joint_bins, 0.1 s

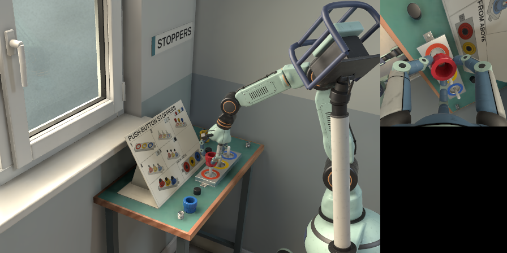R joints -10 2 112 -3 40 61, 453 74 107, 24 4 -97, 63 -77 12, 47, tips 0 -32 146, 27 15 146, -28 16 146. Torso joints 106. Base. Camera -207 1464 997, 43 -78 -44, -86 -50 5

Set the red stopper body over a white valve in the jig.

128 130 130 128 124 128 59 128 128 128 128 128 128 128 128 128 128 128 128 128
